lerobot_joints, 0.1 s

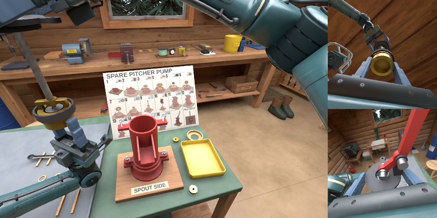R joints 113 16 -77 82 -40 50 -30, 411 155 490, -10 92 -38, 99 11 0, 92. L joints 52 36 -84 93 58 104 156, 418 154 298, 0 0 100, 58 81 0, 58. Torso joints 410. Base. Head -11 34. Camera 117 -17 506, 81 -16 -57, -20 -98 0
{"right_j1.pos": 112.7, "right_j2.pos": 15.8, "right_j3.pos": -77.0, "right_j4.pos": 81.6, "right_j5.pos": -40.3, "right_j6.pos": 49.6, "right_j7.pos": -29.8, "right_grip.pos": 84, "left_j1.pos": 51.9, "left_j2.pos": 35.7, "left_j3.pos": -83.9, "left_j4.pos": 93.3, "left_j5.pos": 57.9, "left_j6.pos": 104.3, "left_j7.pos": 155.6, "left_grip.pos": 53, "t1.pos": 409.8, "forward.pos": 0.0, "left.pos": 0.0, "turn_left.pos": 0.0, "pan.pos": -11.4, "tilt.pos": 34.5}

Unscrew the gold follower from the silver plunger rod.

{"right_j1.pos": 112.8, "right_j2.pos": 16.0, "right_j3.pos": -76.8, "right_j4.pos": 82.0, "right_j5.pos": -40.3, "right_j6.pos": 49.3, "right_j7.pos": -29.9, "right_grip.pos": 75, "left_j1.pos": 52.0, "left_j2.pos": 35.7, "left_j3.pos": -83.8, "left_j4.pos": 93.3, "left_j5.pos": 57.5, "left_j6.pos": 104.4, "left_j7.pos": 155.5, "left_grip.pos": 47, "t1.pos": 410.4, "forward.pos": -0.1, "left.pos": -0.1, "turn_left.pos": 0.0, "pan.pos": -11.4, "tilt.pos": 34.4}
